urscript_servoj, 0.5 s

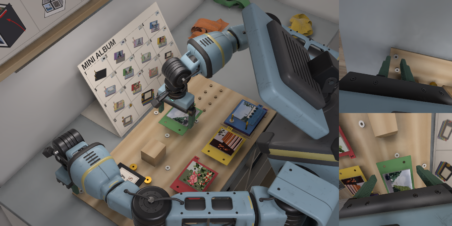R joints 138 -3 -107 69 -69 81 -23, 542 62 93, 0 -1 -100, 100 0 0, 110. L joints 123 43 -91 55 89 -90 11, 647 431 46, 0 3 -100, -1 -100 -3, 27. Torso joints 326. Base. Camera 15 846 1224, 37 -53 -76, -82 -58 0
servoj([2.4172, -0.0484, -1.8598, 1.1993, -1.1996, 1.4077, -0.3996]) # right
rq_move(1) # right
servoj([2.1394, 0.7519, -1.5910, 0.9518, 1.5587, -1.5657, 0.1939]) # left
rq_move(192) # left
set_torso([0.326])
set_base([0.000, 0.000, 0.0000])

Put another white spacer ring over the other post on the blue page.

servoj([2.3872, -0.0453, -1.8777, 1.2147, -1.2237, 1.3759, -0.3886]) # right
servoj([2.0998, 0.7515, -1.5832, 0.9506, 1.5522, -1.5274, 0.1934]) # left
set_base([0.000, 0.000, -0.0001])
